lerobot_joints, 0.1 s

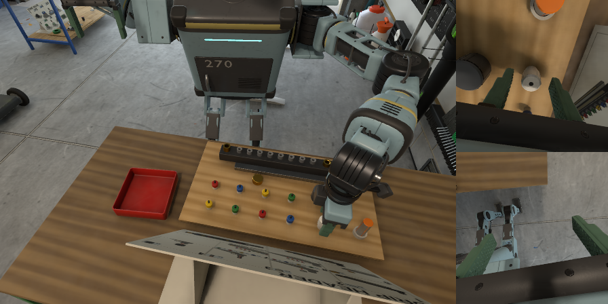R joints 43 112 30 128 -42 108 -131, 253 -350 324, 0 0 -100, 0 -100 0, 110. L joints 118 33 -97 70 93 -85 115, 623 250 47, 0 0 -100, 98 -21 0, 52. Torso joints 405. Base. Camera 942 42 629, -67 -5 -74, -7 100 -1
{"right_j1.pos": 42.5, "right_j2.pos": 112.3, "right_j3.pos": 29.7, "right_j4.pos": 128.5, "right_j5.pos": -42.2, "right_j6.pos": 107.6, "right_j7.pos": -130.7, "right_grip.pos": 100, "left_j1.pos": 118.4, "left_j2.pos": 33.0, "left_j3.pos": -97.0, "left_j4.pos": 69.9, "left_j5.pos": 93.3, "left_j6.pos": -84.7, "left_j7.pos": 114.6, "left_grip.pos": 47, "t1.pos": 404.8, "forward.pos": 0.0, "left.pos": 0.0, "turn_left.pos": 0.0}

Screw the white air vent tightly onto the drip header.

{"right_j1.pos": 42.5, "right_j2.pos": 112.3, "right_j3.pos": 29.7, "right_j4.pos": 128.5, "right_j5.pos": -42.2, "right_j6.pos": 107.6, "right_j7.pos": -130.7, "right_grip.pos": 100, "left_j1.pos": 118.4, "left_j2.pos": 33.0, "left_j3.pos": -96.9, "left_j4.pos": 69.9, "left_j5.pos": 93.2, "left_j6.pos": -84.7, "left_j7.pos": 114.6, "left_grip.pos": 11, "t1.pos": 404.8, "forward.pos": -0.1, "left.pos": 0.1, "turn_left.pos": 0.0}
